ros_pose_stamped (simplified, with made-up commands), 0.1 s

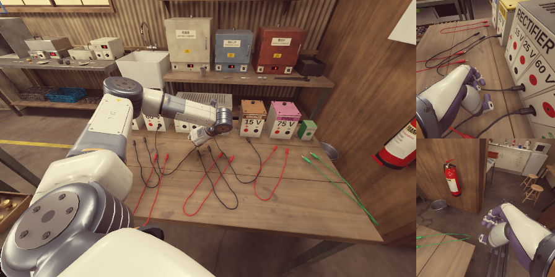R 525 -289 302, 42 28 -86, 55 -84 0, 22, tips 15 29 124, 21 65 126, 4 65 125, -12 66 122, -28 68 109. L 533 429 51, 44 24 -86, 69 -71 16, 12, tips 17 -28 106, 17 -66 108, 7 -44 74, -10 -41 64, -22 -40 58. Base. Head 39 41. Camera 116 52 546, 59 47 -66, 62 -78 0
right_pose: {position: {x: 0.5252, y: -0.2889, z: 0.3021}, orientation: {x: -0.925, y: -0.276, z: -0.251, w: 0.077}}
right_gripper: {position: 0.0216}
right_thumb: {thumb_x: 0.0151, thumb_y: 0.0287, thumb_z: 0.1244}
right_index: {index_x: 0.0210, index_y: 0.0652, index_z: 0.1257}
right_middle: {middle_x: 0.0041, middle_y: 0.0653, middle_z: 0.1250}
right_ring: {ring_x: -0.0124, ring_y: 0.0662, ring_z: 0.1218}
right_little: {little_x: -0.0275, little_y: 0.0678, little_z: 0.1092}
left_pose: {position: {x: 0.5330, y: 0.4291, z: 0.0512}, orientation: {x: -0.887, y: -0.380, z: -0.259, w: 0.023}}
left_gripper: {position: 0.0117}
left_thumb: {thumb_x: 0.0172, thumb_y: -0.0282, thumb_z: 0.1065}
left_index: {index_x: 0.0174, index_y: -0.0662, index_z: 0.1081}
left_middle: {middle_x: 0.0065, middle_y: -0.0436, middle_z: 0.0736}
left_ring: {ring_x: -0.0103, ring_y: -0.0407, ring_z: 0.0643}
left_little: {little_x: -0.0220, little_y: -0.0400, little_z: 0.0578}
base: {forward: 0.0000, left: 0.0000, turn_left: 0.000}
head: {pan: 0.674, tilt: 0.719}

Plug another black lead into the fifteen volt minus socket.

right_pose: {position: {x: 0.5252, y: -0.2888, z: 0.3023}, orientation: {x: -0.925, y: -0.276, z: -0.251, w: 0.077}}
right_gripper: {position: 0.0214}
right_thumb: {thumb_x: 0.0150, thumb_y: 0.0284, thumb_z: 0.1244}
right_index: {index_x: 0.0210, index_y: 0.0651, index_z: 0.1260}
right_middle: {middle_x: 0.0041, middle_y: 0.0648, middle_z: 0.1255}
right_ring: {ring_x: -0.0125, ring_y: 0.0664, ring_z: 0.1218}
right_little: {little_x: -0.0274, little_y: 0.0677, little_z: 0.1092}
left_pose: {position: {x: 0.4906, y: 0.4012, z: 0.0397}, orientation: {x: -0.871, y: -0.421, z: -0.242, w: 0.075}}
left_thumb: {thumb_x: 0.0174, thumb_y: -0.0282, thumb_z: 0.1065}
left_index: {index_x: 0.0171, index_y: -0.0667, index_z: 0.1081}
left_middle: {middle_x: 0.0065, middle_y: -0.0432, middle_z: 0.0733}
left_ring: {ring_x: -0.0103, ring_y: -0.0405, ring_z: 0.0650}
left_little: {little_x: -0.0216, little_y: -0.0399, little_z: 0.0583}
